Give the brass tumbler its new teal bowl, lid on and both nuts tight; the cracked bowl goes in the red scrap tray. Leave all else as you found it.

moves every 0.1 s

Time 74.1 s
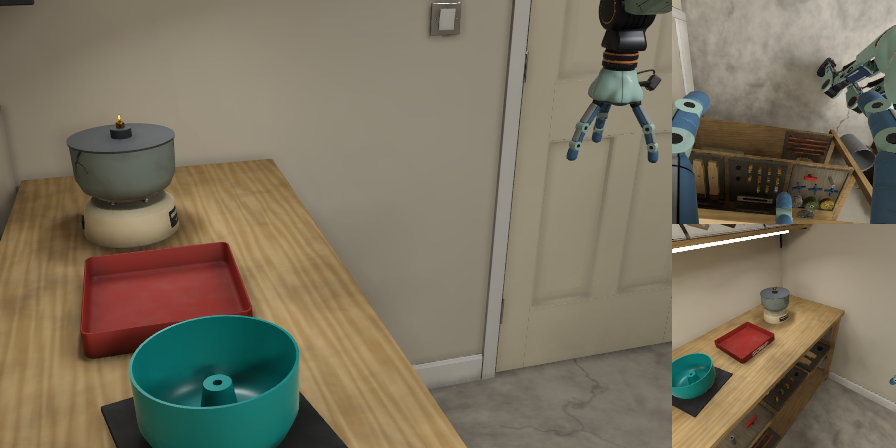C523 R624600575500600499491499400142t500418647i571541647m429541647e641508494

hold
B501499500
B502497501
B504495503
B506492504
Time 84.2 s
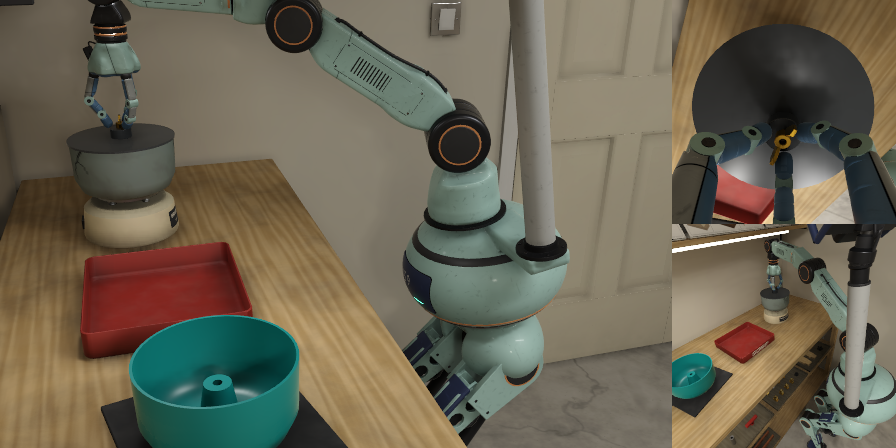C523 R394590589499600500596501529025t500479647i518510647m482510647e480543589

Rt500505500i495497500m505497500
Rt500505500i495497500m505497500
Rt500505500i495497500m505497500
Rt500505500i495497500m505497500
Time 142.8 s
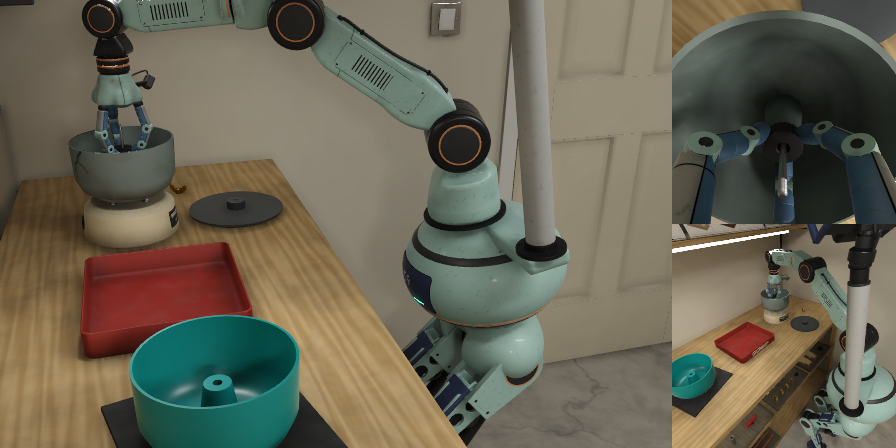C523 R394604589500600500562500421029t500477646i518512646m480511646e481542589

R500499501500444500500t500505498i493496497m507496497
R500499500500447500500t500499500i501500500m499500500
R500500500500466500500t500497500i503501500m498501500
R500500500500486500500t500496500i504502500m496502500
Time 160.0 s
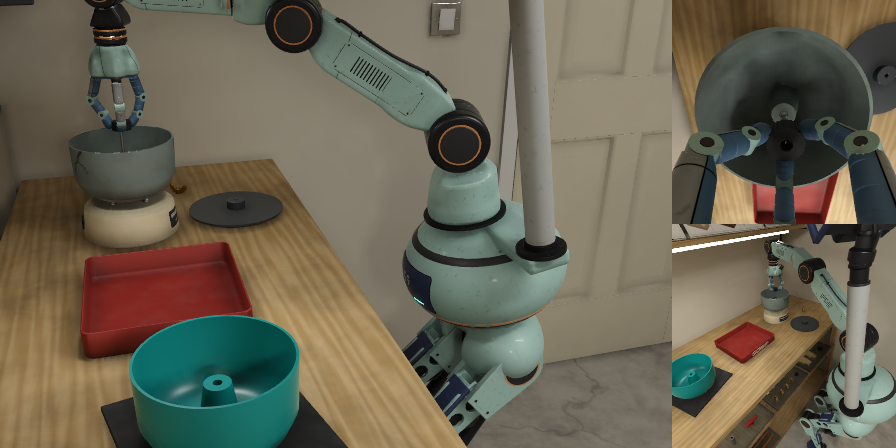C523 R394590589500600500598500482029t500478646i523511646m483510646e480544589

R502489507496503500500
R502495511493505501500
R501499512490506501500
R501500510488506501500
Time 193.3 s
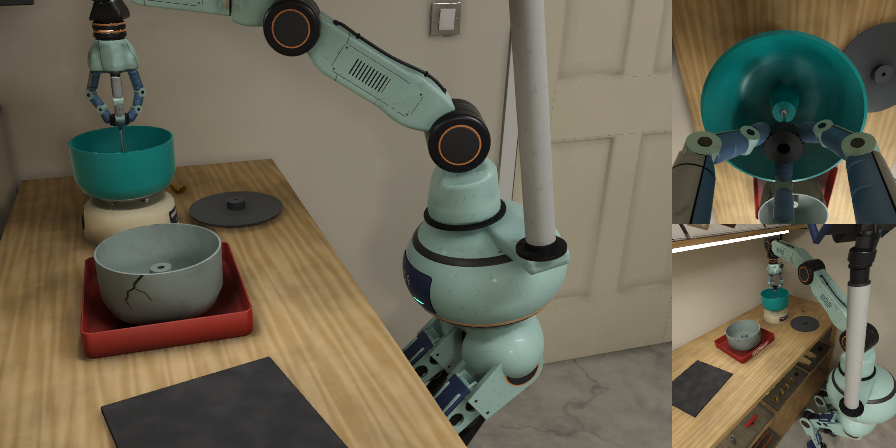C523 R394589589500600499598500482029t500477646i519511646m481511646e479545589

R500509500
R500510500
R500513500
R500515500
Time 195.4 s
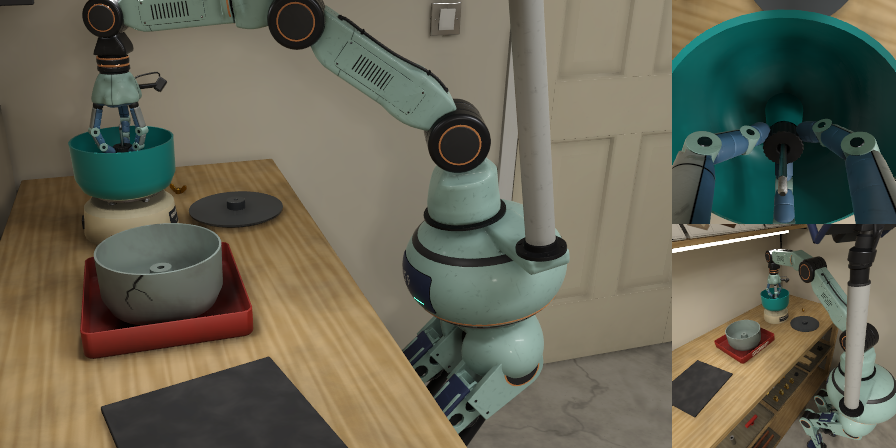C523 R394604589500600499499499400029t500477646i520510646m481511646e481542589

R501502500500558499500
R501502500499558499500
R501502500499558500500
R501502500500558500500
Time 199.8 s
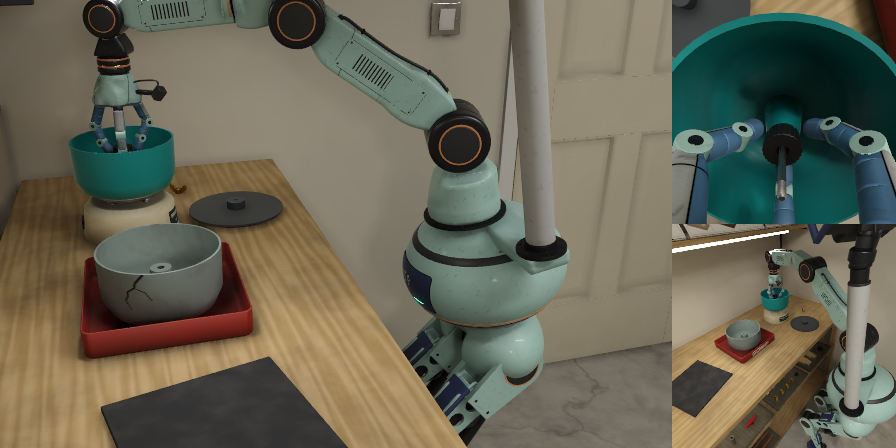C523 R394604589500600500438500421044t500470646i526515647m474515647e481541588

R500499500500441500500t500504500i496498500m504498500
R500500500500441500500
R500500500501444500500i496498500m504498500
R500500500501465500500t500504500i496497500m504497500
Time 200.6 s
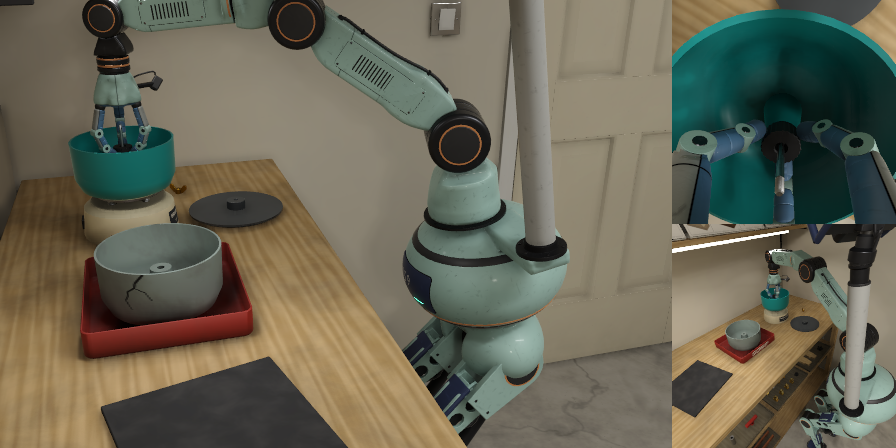C523 R394604589500600499529499404033t500472646i520511647m479512647e481542588

R500500500500547500500t500511497i488493494m512493494
R500500500500558500500t500513495i485492492m515490492
R500500501500559500500t500513496i484492492m516488492
R501500501500560500500t500512495
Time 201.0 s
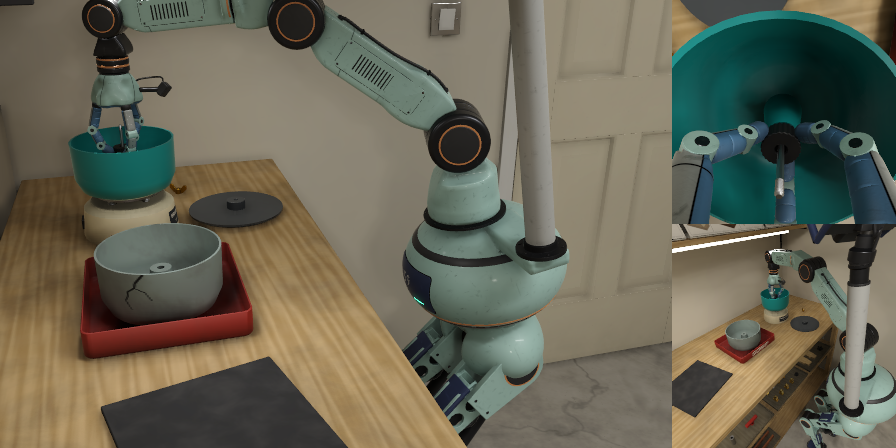C523 R394604589500600500453500412030t500475646i518510646m481513646e481542588

R501500501499560500500
R501500501499559500500m514487492
R501500501500559500500t500511496
R502500500500560499500
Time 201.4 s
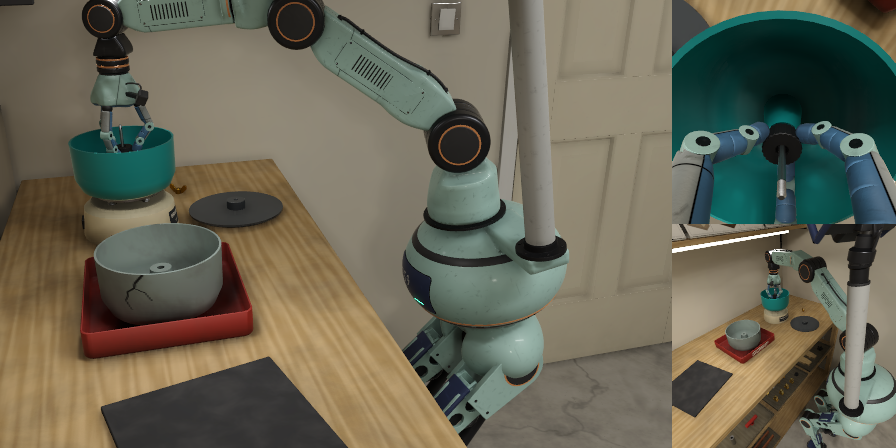C523 R394604589500600500402500481030t500476646i518511646m481514646e481542588

R502500500499559500500
R502500500499559500500
R503499500500560500500
R503500500500560499500
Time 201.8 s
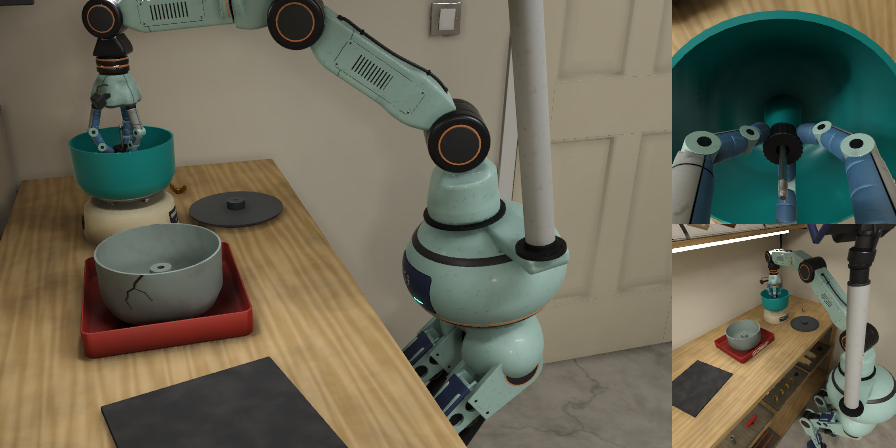C523 R393604589500600499416500555030t500477646i518512646m481515646e481542588

R503500499499560500500m514484491
R503500499499559500500
R503500499499559500500
R502500498500559499500
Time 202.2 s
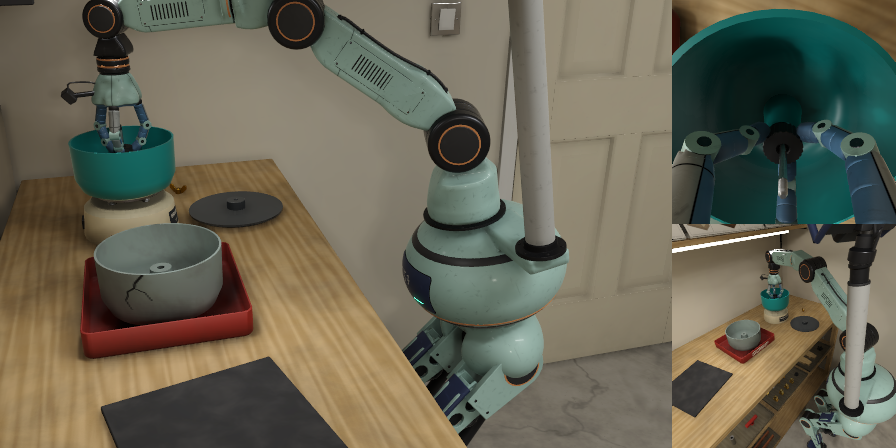C523 R394604589500600499502501600030t500476646i519511646m482514646e481541589

R502500497500559499500i482492492m512484492
R502500497499559500500
R502500497499559500500t500508497i486494494m509488495
R501500497500560500500t500503499i495498498m503496498
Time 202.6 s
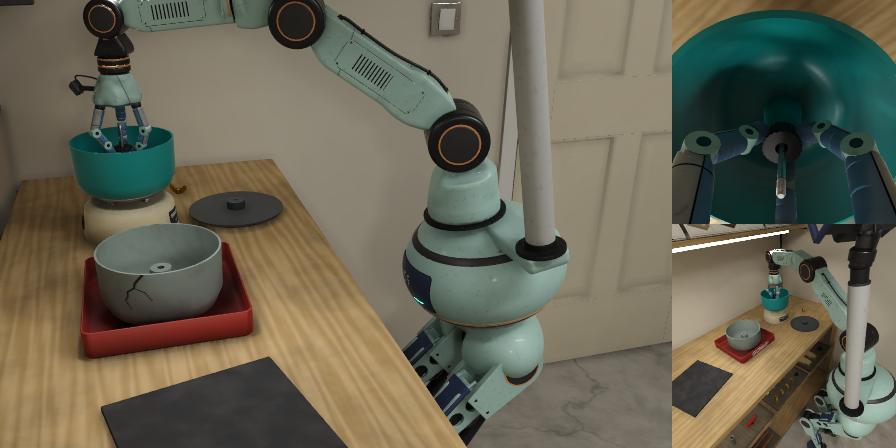C523 R394604590500600499579501562030t500475646i519510646m482513646e481542589

R501500497500555500500t500499500i501501500m499501500
R501500497500534500500t500497500i503502500m497502500
R500500498t500496500i503503500m496502500
R500500499500502500500m496502500
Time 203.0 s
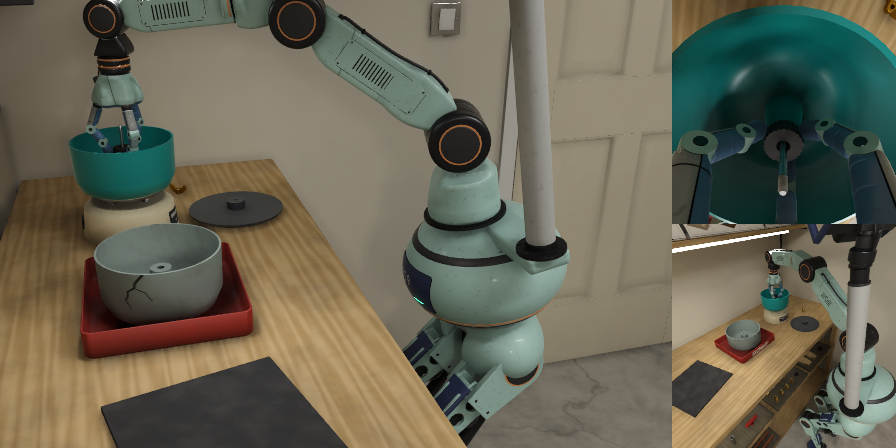C523 R394604589500600500599500514037t500472646i523512647m480515646e481541588

Rt500499500i501501500
Ri502501500m498501500
R500500500500495500500i502501500m497499500
R500500500500475500500t500499500i502502500
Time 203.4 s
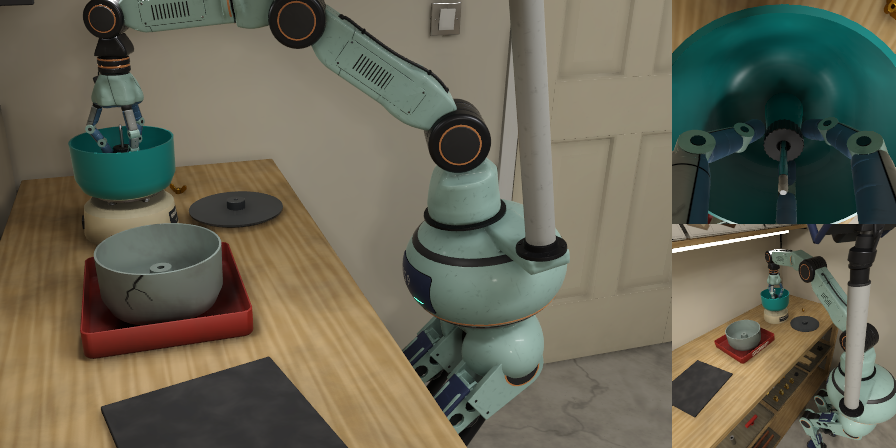C523 R394604589500600500599500514041t500471646i524513647m477517646e481541588

R500500500500454500500m497499500
R500500500500443500500
R500500500500441500500
R500500500500441500500m500499500
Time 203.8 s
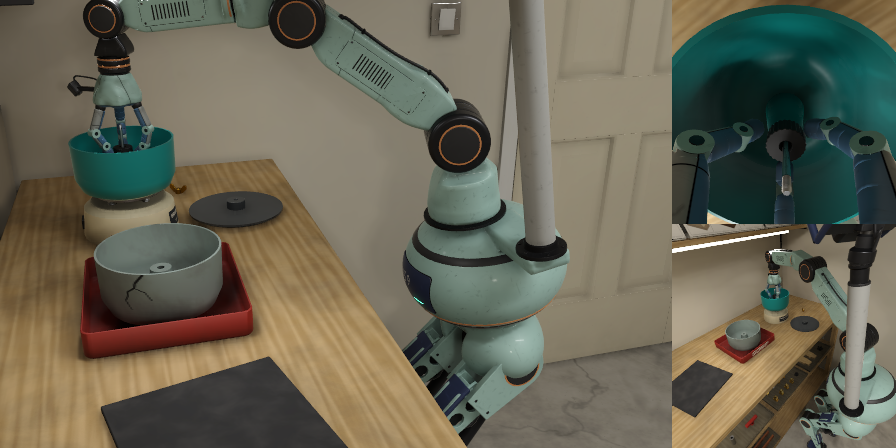C523 R394604589500600499559501581044t500470646i526515647m474516646e481541588

R500500500500441500500
R500500500500441500500
R500500500501441500500
R500500500501441500500
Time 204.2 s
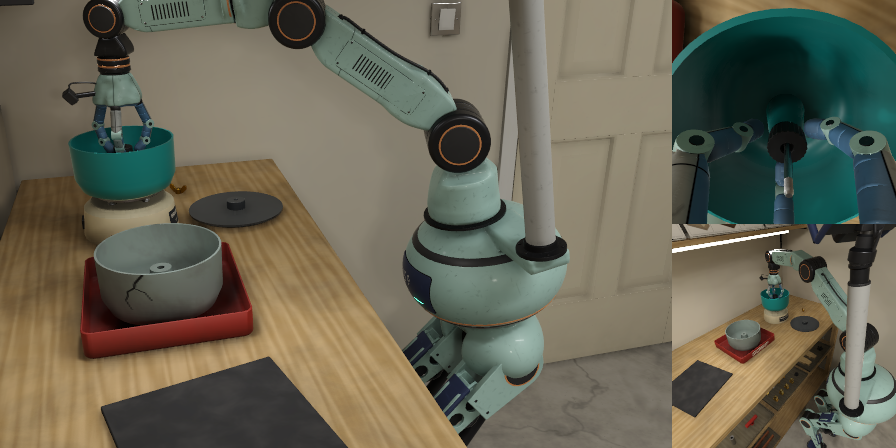C523 R394604589500600500475500597044t500470646i526515647m474515646e481541588

R500500500500440500500
R500500501500441500500
R500500501500441500500
R500500500500441500500
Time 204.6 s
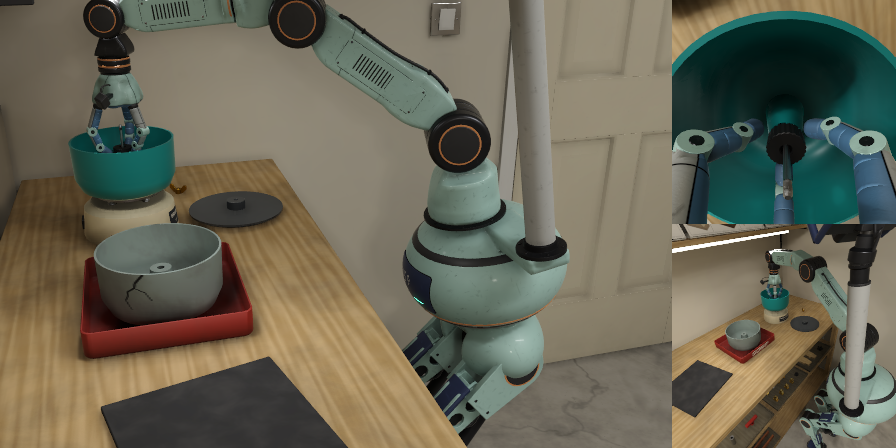C523 R394604589500600499409500541044t500470646i526515647m474515646e481541588

R500500499500441500500
R500500500501440500500
R500500500501441500500
R500500500500441500500
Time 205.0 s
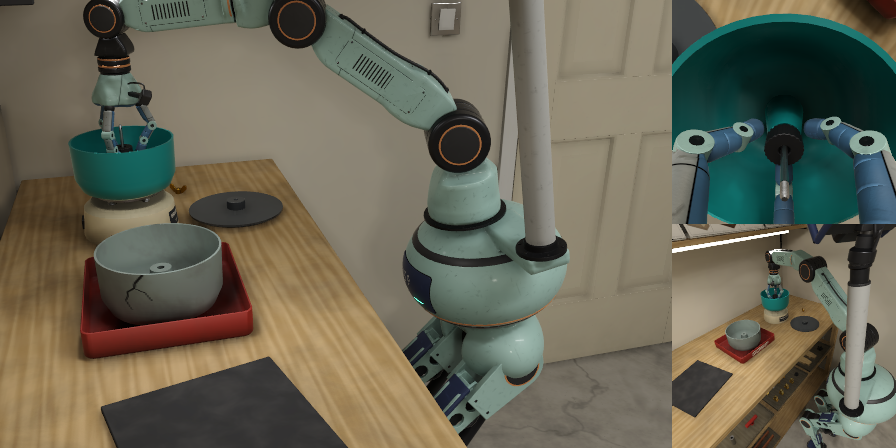C523 R394604589500600500411500455044t500470646i526515647m474515646e481541588

R500500500500441500500
R500500500501441500500
R500500499501441500500t500504500i496497500m503498501
R500500500500441500500
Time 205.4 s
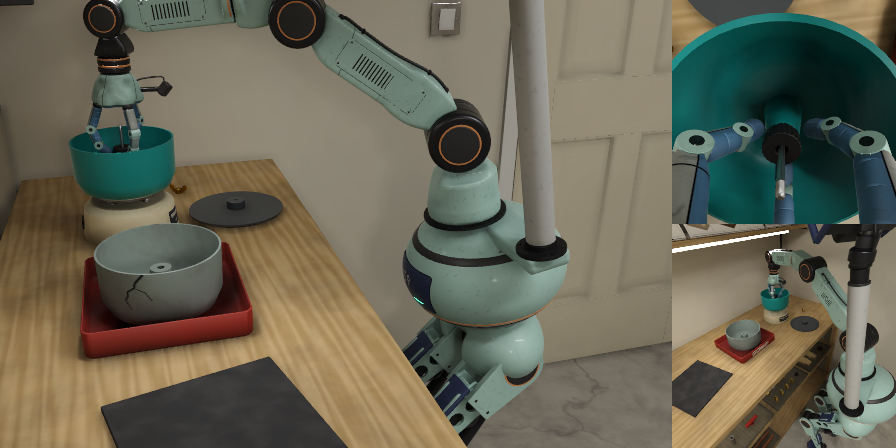C523 R394604589500600500468499405043t500470646i526515647m475515646e481541588

R500500500500445500500t500504500i495497500m504498500
R500500500500464500500t500505500i495497500m505497500
Rt500499500i495497500m505497500
Ri495497500m501500500
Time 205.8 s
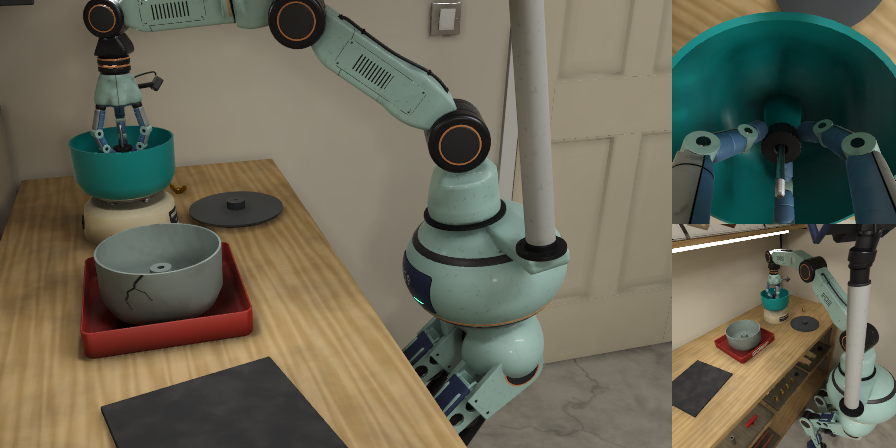C523 R394604589500600499531499405033t500474647i520511647m478512647e481541589

R499500500500504500500t500501499i499500499m502499499
R499501500500524500500t500508498i494497497m508496497
R500501500500547500500t500512496i489494494m512492494
R500500500500557500500t500512496i487493494m513490494
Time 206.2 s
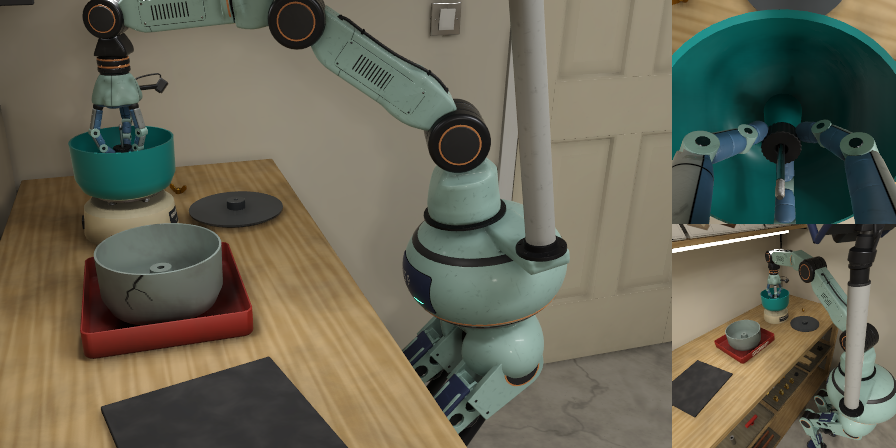C523 R394604589500600499506499400031t500475646i519510646m480513647e481541588

R500500500500559500500t500512496i486493493m514489493
R501500500500560500500t500513495i485492492m515488492
R501500500500560500500t500513495i484491492m516487491
R501500500499560500500
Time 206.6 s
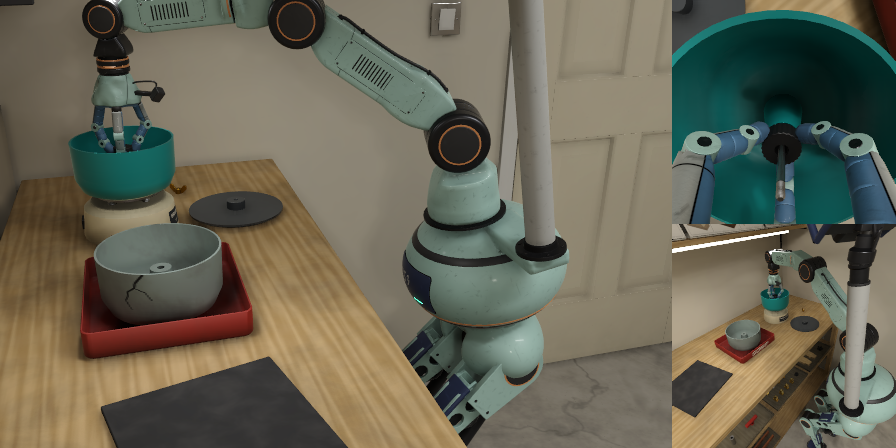C523 R394605589500600500427500432030t500476646i518511646m480513647e481541588

R501500501499559500500
R502500501499559499500
R502500500499559499500
R502500500500560500500
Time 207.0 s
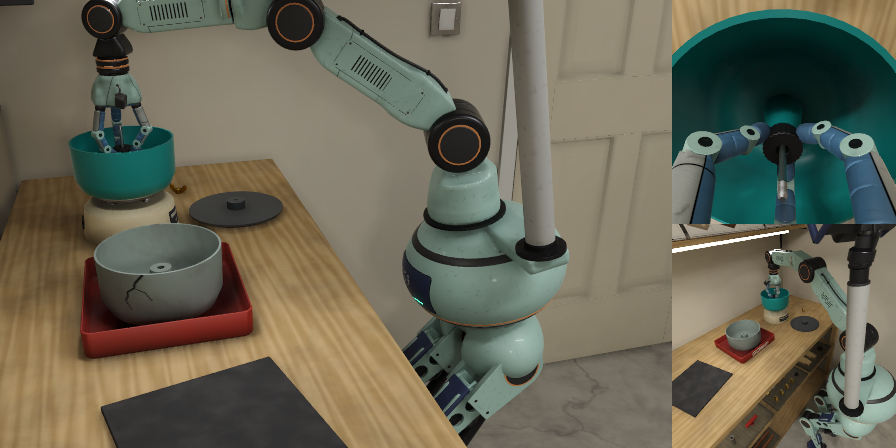C523 R393605589500600499403500524030t500477646i518511646m480514647e481542589

R502500499500560500500
R502500499500560500500m515485491
R502500499499560500500
R503500499499559500500
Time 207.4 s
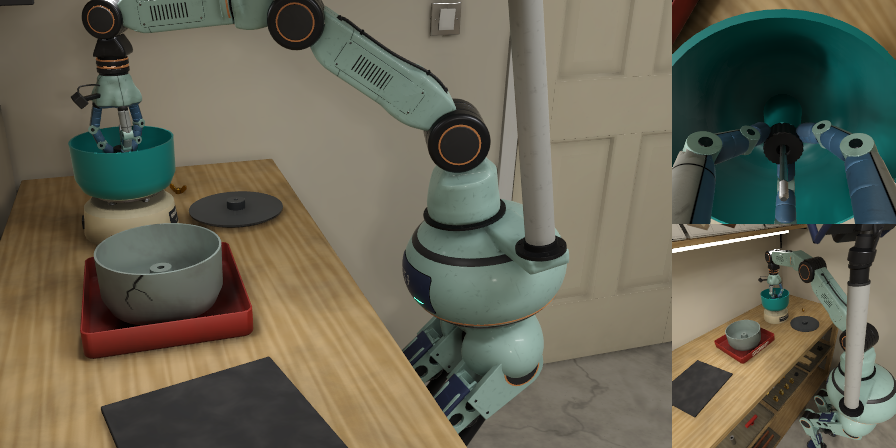C523 R393605589500600500459500591030t500477646i519511647m481514647e481542589

R502500499499558500500
R502500498500560499500
R502500498500560499500
R502500498499559500500i482492491m513484492
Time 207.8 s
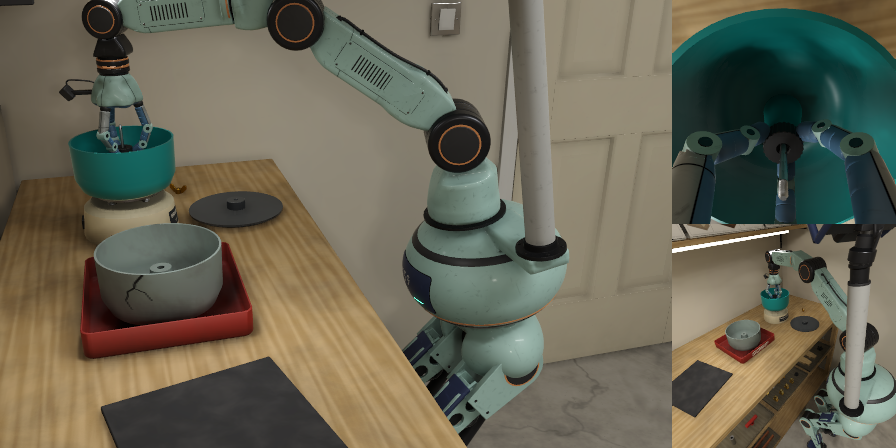C523 R394605589500600500544500590030t500477646i520510647m482513646e481542589

R502500498499560500500t500509496i486494493m511490494
R501500497500560500500t500503499i495498498m503496498
R501500497500555500500t500499500i501501500m499501500
R500500498500535500500t500498500i503502500m497502500
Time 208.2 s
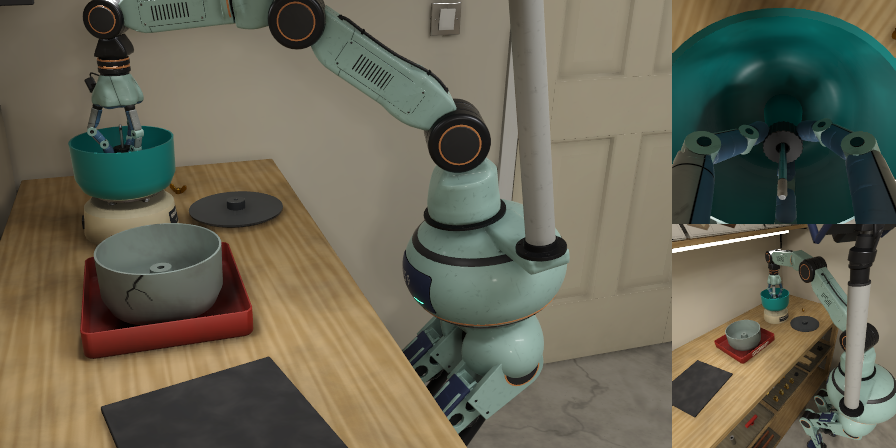C523 R394605589500600500597500524032t500475647i521510647m482514646e481541588

R500500499t500496500i503503500m495503500
Rt500495500i505505500m494502500
R500500500500500500500t500497500i504505500
R500500500i502502500m497500500
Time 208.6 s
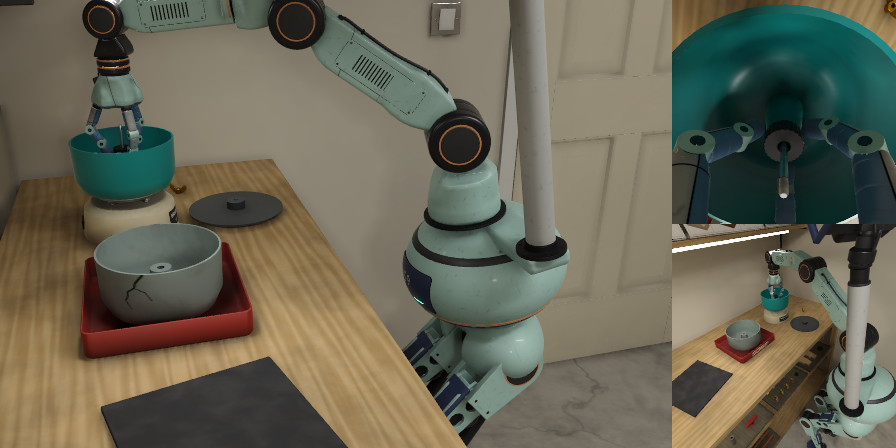C523 R394605589500600500599500514043t500470647i526515647m476516646e481542588

R500500500500496500500
R500500500500476500500m499499500
R500500500500454500500
R500500500500444500500
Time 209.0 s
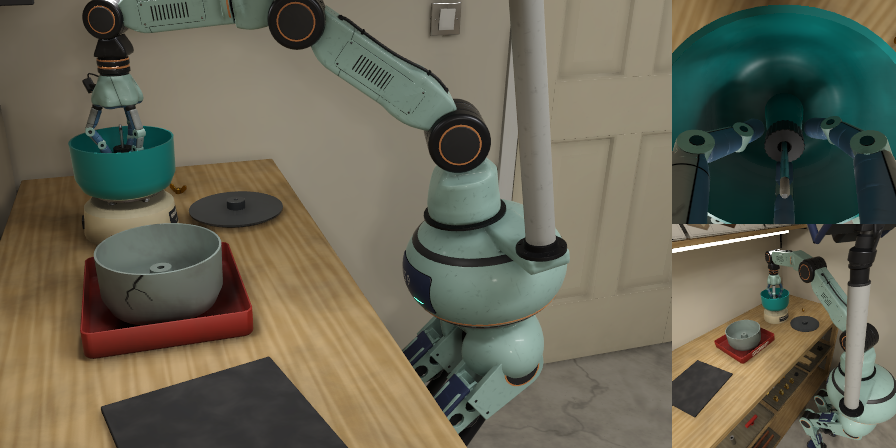C523 R394605589500600500588500548044t500470646i527515647m474515646e481542588

R500500500500443500500
R500500500500442500500
R500500500500443500500
R500500500500442500500
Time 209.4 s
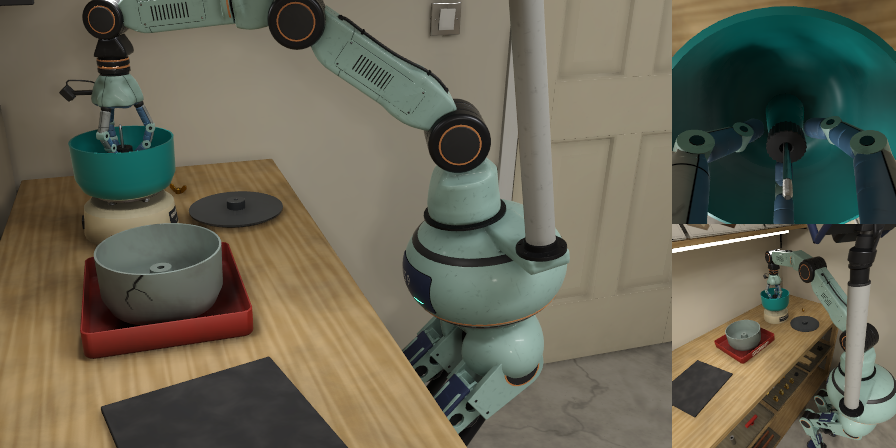C523 R394605589500600500522500598044t500470646i527515647m474515646e481542588

R500500501500441500500
R500500501500443500500
R500500500500443500500
R500500500500441500500
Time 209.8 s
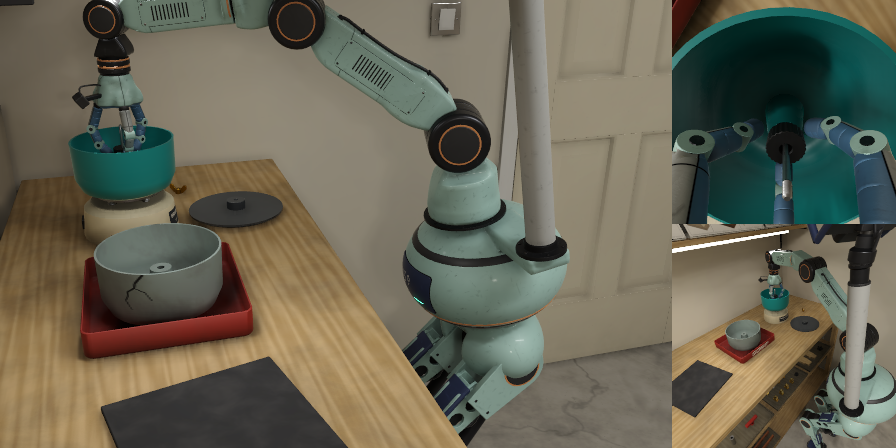C523 R394605589500600499449501586044t500470646i527515647m474515646e481542589

R500500500500442500500
R500500500500442500500
R500500500500442500500
R500500500501442500500
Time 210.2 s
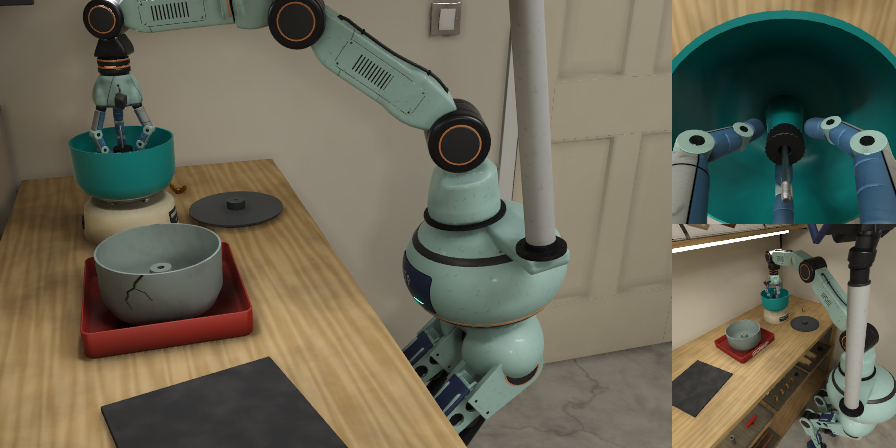C523 R394605589500600499400500505044t500470646i527515647m474515646e481542589

R500500500501442500500
R500500500500442500500
R500500500500442500500
R500500500500442500500
